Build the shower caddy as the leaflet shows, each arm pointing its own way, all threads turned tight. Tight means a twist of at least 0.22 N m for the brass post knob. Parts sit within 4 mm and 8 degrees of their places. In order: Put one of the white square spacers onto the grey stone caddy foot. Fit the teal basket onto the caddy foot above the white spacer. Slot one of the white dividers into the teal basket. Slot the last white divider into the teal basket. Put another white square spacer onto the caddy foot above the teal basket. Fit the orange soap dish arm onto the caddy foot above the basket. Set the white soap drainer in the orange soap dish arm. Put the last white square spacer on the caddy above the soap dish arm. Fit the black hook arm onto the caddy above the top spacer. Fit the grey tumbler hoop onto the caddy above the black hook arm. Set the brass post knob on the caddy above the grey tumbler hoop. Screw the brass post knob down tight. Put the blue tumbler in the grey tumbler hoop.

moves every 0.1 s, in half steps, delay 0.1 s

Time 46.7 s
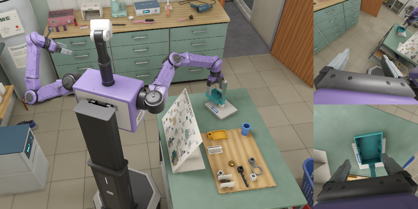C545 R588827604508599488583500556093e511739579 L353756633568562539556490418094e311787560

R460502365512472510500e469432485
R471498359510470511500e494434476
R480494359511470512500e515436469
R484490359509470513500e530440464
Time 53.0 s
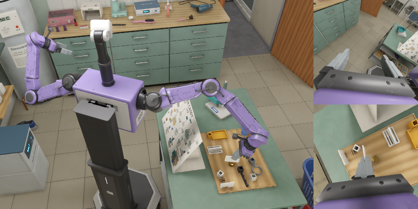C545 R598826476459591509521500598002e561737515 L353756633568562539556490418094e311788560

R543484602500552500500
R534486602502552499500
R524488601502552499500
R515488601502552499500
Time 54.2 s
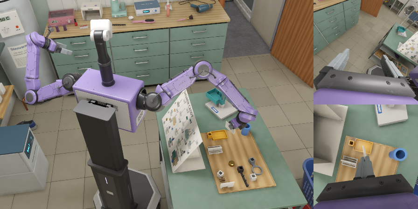C545 R599821526482591538589498546002e549720536 L353756633568562539556490418094e311788560

R458492601500550500500
R458492601500550500500e435460557
R459492598502550499500e432464556
R459494598502550499500
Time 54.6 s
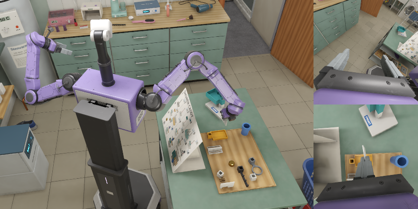C545 R592820543494591542598498519002e539713545 L353756633568562539556490418094e311787560

R462496595502552499500
R466496595500552500500
R473498594500550500500e429484546
R481500596500550500500e432492547
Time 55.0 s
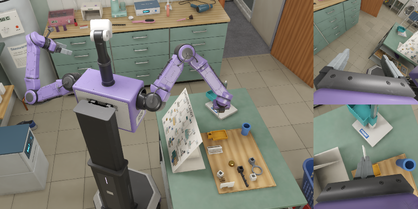C545 R586819558506591542599498490002e527709553 L353756633568562539556490418094e311787560

R488504597500550500500e437500547
R494506596500552500500e439506543
R500508595502550499500e445514542
R507510594502550499500e451522544
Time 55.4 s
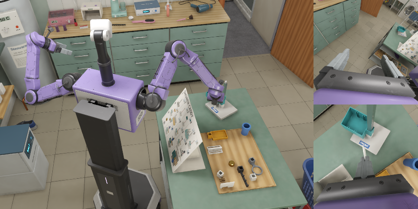C545 R585820574518591538592498462002e517710561 L353756633568562539556490418094e311788560

R513514593502550499500e458530545
R520516593500552500500e463538546
R527520594499552498500e469548548
R533520593499550498500e472558549
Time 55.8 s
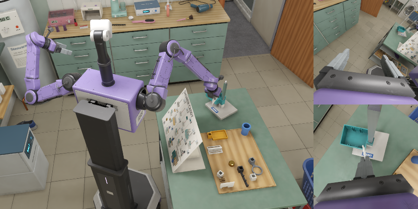C545 R588823589528591531577498437002e511715568 L353756633568562539556490418094e311787560

R535520588501548497500e474568550
R534520582502546499500
R527516567502538499500
R520512551500530500500
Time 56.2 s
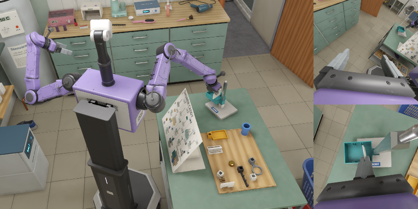C545 R593826603536591523559497419002e507727576 L353756633568562539556490418094e311788560

R510506528
hold
hold
hold
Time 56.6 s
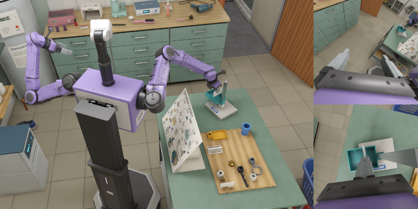C545 R594827607538591520552497415002e506730578 L353756633568562539556490418094e311788560

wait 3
R502506499
R502510499
R502514499
R502514499
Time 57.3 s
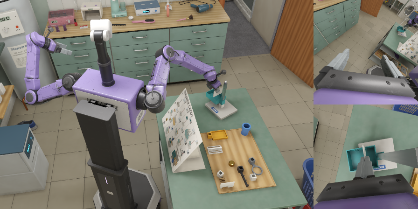C545 R595828606537591520553497415002e507731578 L353756633568562539556490418094e311788560

hold
hold
hold
hold
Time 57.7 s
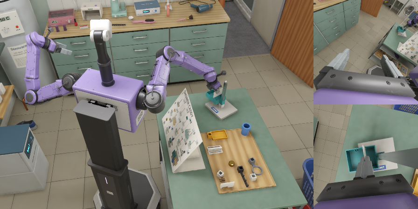C545 R595829606537591520553497415002e507731578 L353756633569562539556490418094e311788560

hold
R500502500
hold
R499502503
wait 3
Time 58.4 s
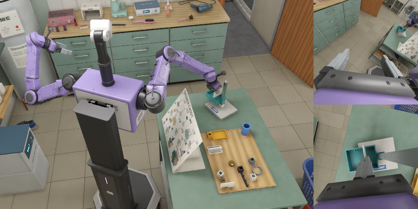C545 R594829607537591520553497415002e507732578 L353756633568562539556490418094e311788560

R502498499
R503498496
R503498494
hold
hold
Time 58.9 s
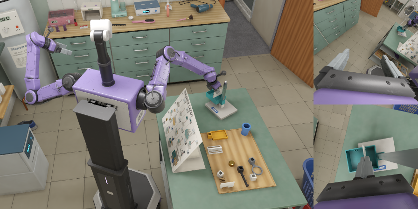C545 R595829606537591520553497415002e508731578 L353756633568562539556490418094e311788560

R500502500499502498500
hold
hold
hold
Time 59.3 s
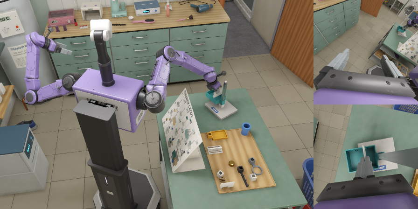C545 R595829606538590520552497415002e507731578 L353756633568562539556490418094e311788560

R500502500
hold
hold
hold
R500516500
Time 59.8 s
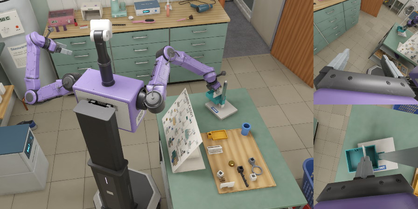C545 R595829606538590520552497415002e507732578 L353756633568562539556490418094e311788560

R501532497
R501542497
R502538499
R501526497
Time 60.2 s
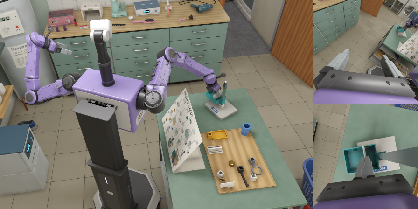C545 R595835606538590520552497415002e509734578 L353756633568562539556490418094e311788560

hold
hold
hold
hold
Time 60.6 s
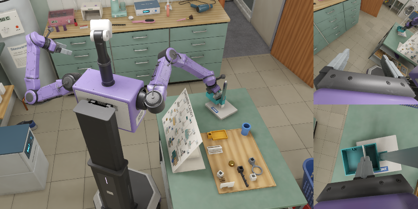C545 R595836606538590520552497415002e510735578 L353756633568562539556490418094e311788560

hold
R502502499500500500520
Re496504502
hold
hold
